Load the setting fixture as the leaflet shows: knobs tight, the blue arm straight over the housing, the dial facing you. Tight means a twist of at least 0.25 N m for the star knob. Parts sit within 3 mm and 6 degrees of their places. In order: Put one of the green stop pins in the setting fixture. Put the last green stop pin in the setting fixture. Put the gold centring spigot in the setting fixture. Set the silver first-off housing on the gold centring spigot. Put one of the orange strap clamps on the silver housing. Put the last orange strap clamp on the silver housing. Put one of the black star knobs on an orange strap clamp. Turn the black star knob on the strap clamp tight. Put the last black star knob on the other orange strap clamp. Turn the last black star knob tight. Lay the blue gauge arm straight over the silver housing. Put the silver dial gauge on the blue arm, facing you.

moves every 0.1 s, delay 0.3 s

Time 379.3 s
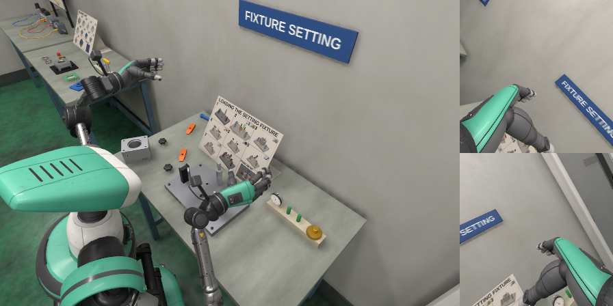C543 R513649392528520594593471478096t515488623i521606624m504606625r487607622l472604602e485712298 L439603470598510516515503401096t515512623i521394624m504394625r487393622l472396602e345656474

hold
R499497500e498502504 L499497500
R498491499e494503512 L498492499e496492498
R498483499500500499500e489500518 L497484498e493483496
R498476499e486495519 L496477498500500499500e490475494
R498472500e485488520 L497472499e489469493
R498470500e486484519 L498470499e489467492
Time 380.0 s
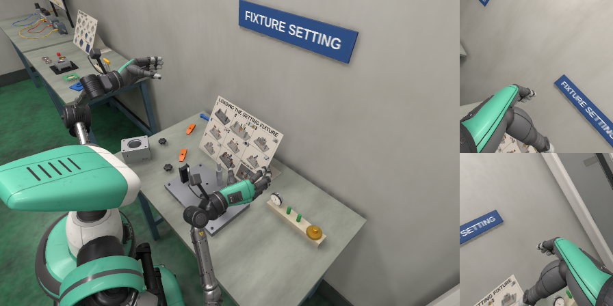C543 R513646392528519594593471478096t515488623i521606624m504606625r487607622l472604602e485712300 L438601470598510516515503401096t515512623i521394624m504394625r487393622l472396602e344655474

R499474500e487484514 L500474500e491469494
R500477500e487484510 L501477500e492472495
R501479500e487484507 L501478500e493474496
R501478500e488483507 L501478500e493473496
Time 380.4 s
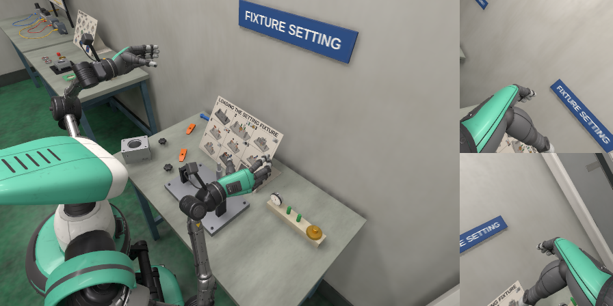C543 R512635392528519594593470478096t515488623i521606624m504606625r487607622l472604602e480708308 L437590469598509516515503401096t515512623i521394624m504394625r487393622l472396602e340643471

R500479501e488483507 L500478500e494474496
R500477501e488482509 L500478500e494473496
R500478501e487482509 L501477501e494472496
R501478500e487482510 L501477501e494472496
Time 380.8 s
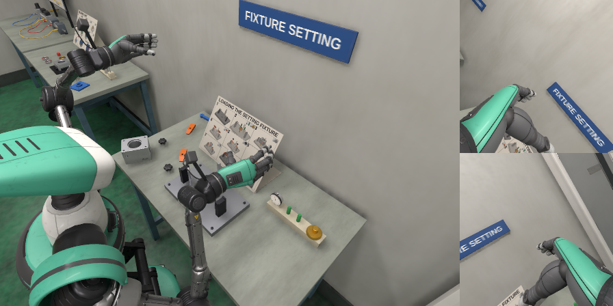C543 R513626392528519594593470478096t515488623i521606624m504606625r487607622l472604602e475701312 L437581469598510515515503401096t515512623i521394624m504394625r487393622l472396602e337632469

R501479500e487483511 L502478501e495472496
R501480500e486484513 L502480500e496474497
R501484501e484487512 L502483500500500501500e497478499
R501490501e484492511 L501490501e498485501
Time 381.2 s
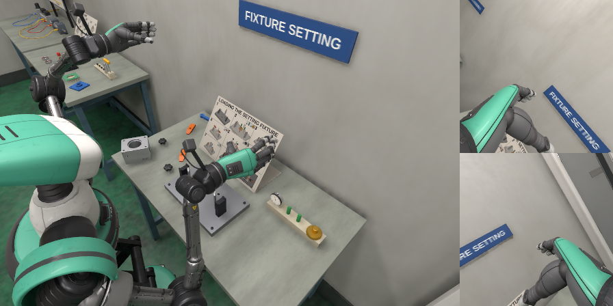C543 R513617392528519594593471478096t515488623i521606624m504606625r487607622l472604602e470694315 L438572470598510516515503401096t515512623i521394624m504394625r487393622l472396602e335621468

R501497501500500501500e488498510 L501497501
Re494502507
hold
hold
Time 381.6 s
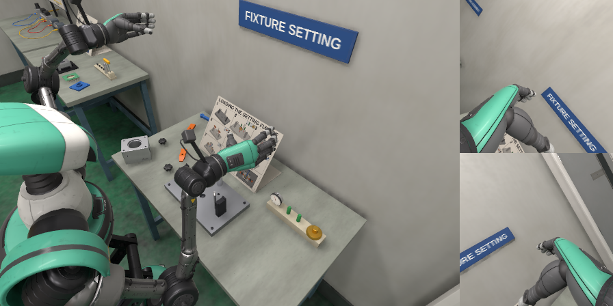C543 R513612392528519594593471478096t515488623i521606624m504606625r487607622l472604602e464688320 L438566470598511516515503401096t515512623i521394624m504394625r487393622l472396602e333612467

hold
hold
B501503507
B504510522
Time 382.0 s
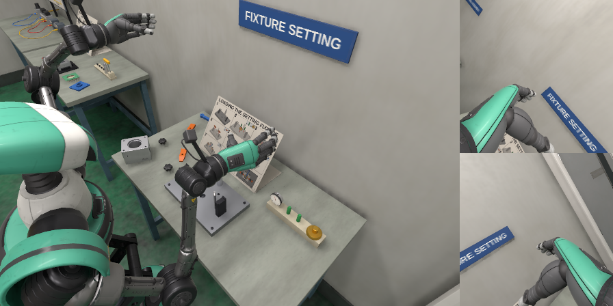C543 R514612392528520594593472478096t515488623i521606624m504606625r487607622l472604602e462689322 L439566470598511515515503401096t515512623i521394624m504394625r487393622l472396602e333612467

B507518540
B510524555
B511529565
B512532570
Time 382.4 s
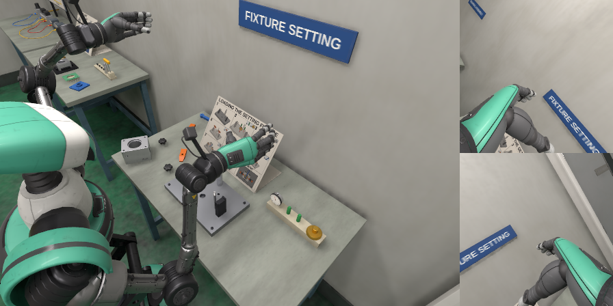C543 R512612398524519595594472482096t515488623i521606624m504606625r487607622l472604602e463689325 L434566473598510519519504402096t515512623i521394624m504394625r487393622l472396602e330612468

B512531568
B511527561
B508521548
B505514532
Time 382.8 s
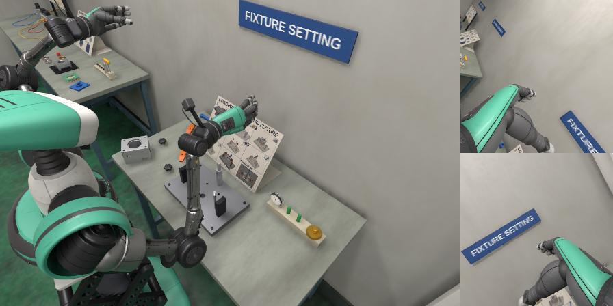C543 R499612439505520598596472501096t515488623i521606624m504606625r487607622l472604602e466689358 L408566497592511538538503408096t515512623i521394624m504394625r487393622l472396602e306612468

hold
hold
hold
hold
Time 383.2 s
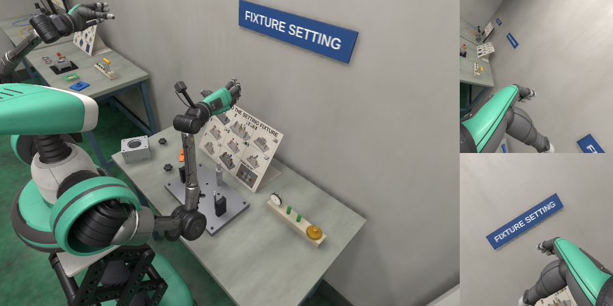C543 R490612457496520598595471510096t515488623i521606624m504606625r487607622l472604602e465689372 L393567505588510547547503412096t515512623i521394624m504394625r487393622l472396602e296612467

hold
hold
hold
hold
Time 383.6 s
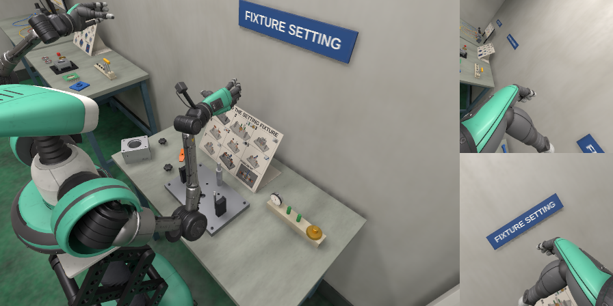C543 R490612455495520598595472510096t515488623i521606624m504606625r487607622l472604602e465689373 L394566504588511547547503412096t515512623i521394624m504394625r487393622l472396602e295612467

hold
hold
Rr500497501
Ri501500500m501500500r500476499l501488505
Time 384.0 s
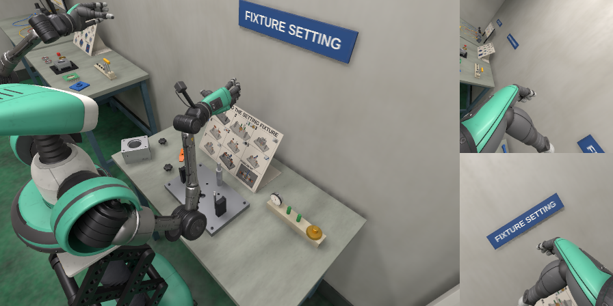C543 R490612456496520598595471510096t515488623i521606624m504606625r487607622l472604602e465689373 L394566504588510547547503412096t515512623i521394624m504394625r487393622l472396602e295612467

Ri502500500m502500500r501442481l504457504
Ri502500500r502441455l507438480
Rr502465451l505452456
Rr501491469l502480458
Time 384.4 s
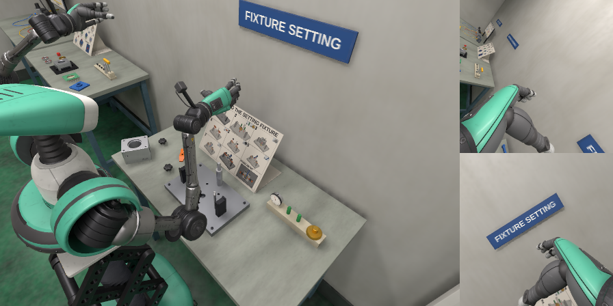C543 R490612456496520598595472510096t515488623i522605624m505606625r487589622l473596606e465689372 L394566504588510547547503412096t515512623i521394624m504394625r487393622l472396602e295612467

Rr501499490l500499477
Rr501500498l501500495
R502500499t500504501i500493501m500496500r500501496l501501497
R509502494498500500500t500509501i500488501m500491500e513496488
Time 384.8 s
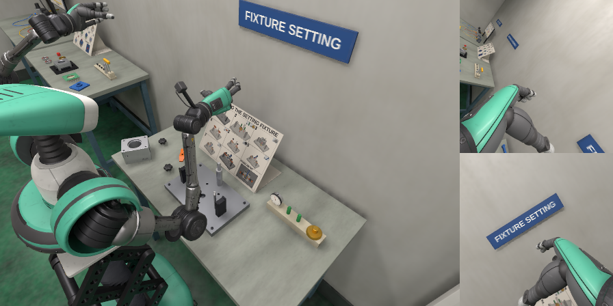C543 R490612456496520598595472510096t515488623i523606624m506606625r489540571l478538564e465689372 L394566504588510547547503412096t515512623i521394624m504394625r487393622l472396602e295612467

R518507488495501500500t500511501i501486500m500488500e521494478
R527518482492501500500t500513500i501488500m500488500r500500499e519498471
R532529478489501501500t500512500i500488500m500488500e511503469
R534537477486501501500t500512500i500487500m500488500
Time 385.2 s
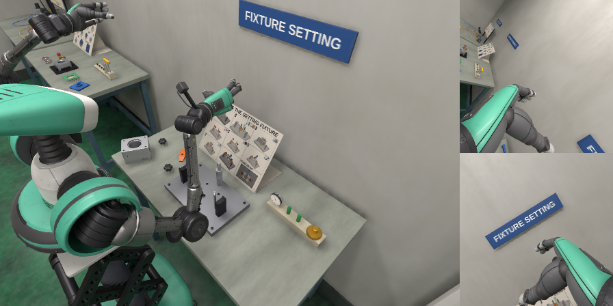C543 R492613455496522598595472510088t515495624i523595625m506600625r490540567l479539560e467688371 L394566505588510547547503412096t515512623i521394624m504394625r487393622l472396602e295612467

R534538477485502501500t500513500i500488500m500488500
R533540478483502501500t500512500i500488500m501488500
R533539478482502501500t500510500i500495500m501488500
R534538478482502501500t500509500i500495500m500495500
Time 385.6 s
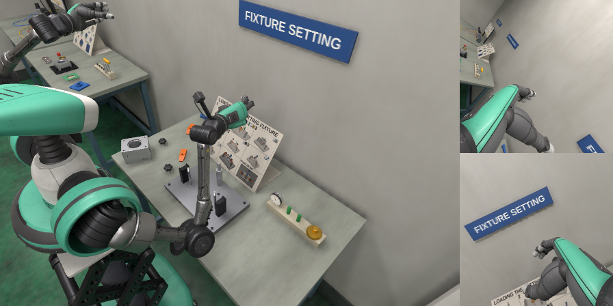C543 R506627445497539592596475513052t515512624i524577625m506582625r490540567l479539560e473689356 L394566504588510547547503412096t515512623i521394624m504394625r487393622l472396602e295612467

R534539478481503501500t500502500m500495500
R533539478480503501500t500503500m500496500e506495484
R533538479480502501500t500503499i500498499m500497499r500500499e506494487
R533538479480502501500t499500500i500499500m500499500
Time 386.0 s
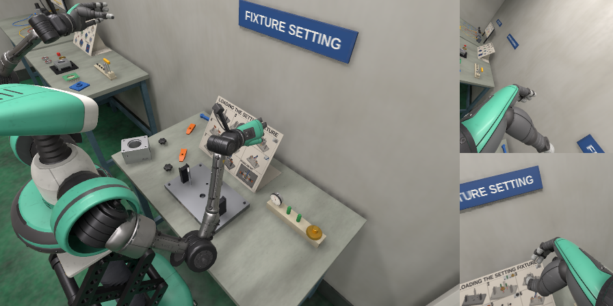C543 R518642437499558582597480516033t515523624i524570625m506572625r490540566l479539560e475689348 L394566504588510547547503412096t515512623i521394624m504394625r487393622l472396602e295612467

R533539480480502501500t500502500i500499500m500499500
R533539479480503500500t501508499i499496500m500496499r500500498l500500498
R533539479480503500500t500501500i500501500m500501500r500500501l501500500
R533539479480503500500m500501500r500500501l500500501
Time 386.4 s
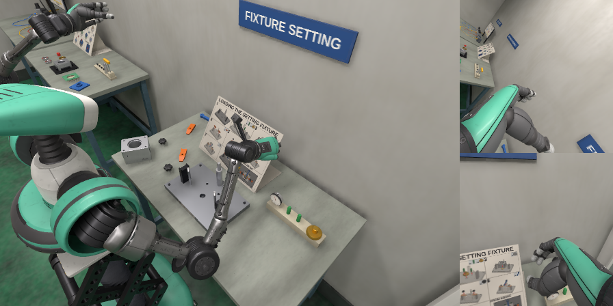C543 R531658427500578563597486518029t515524624i524568625m506569625r490540566l479539560e478686342 L394566504588510547547503412096t515512623i521394624m504394625r487393622l472396602e295612467

R533540480481502500500l500500501
R533540480481502500500
R533540479482502500500
R533540479483503500500
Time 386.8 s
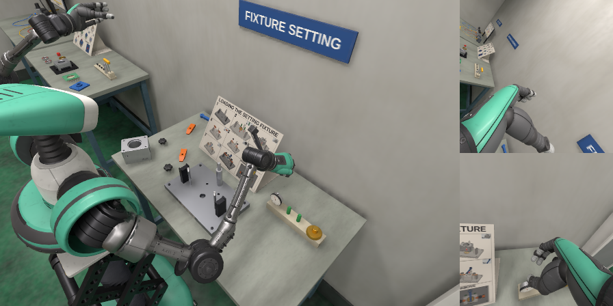C543 R546677417501593536598492517027t515526624i524568625m507568625r490540566l479539560e481681337 L394566504588510547547503412096t515512623i521394624m504394625r487393622l472396602e295612467

R533540480485502500500 L500500500
R531538481487502500500
R527534483489501499500
R520529486492501499500
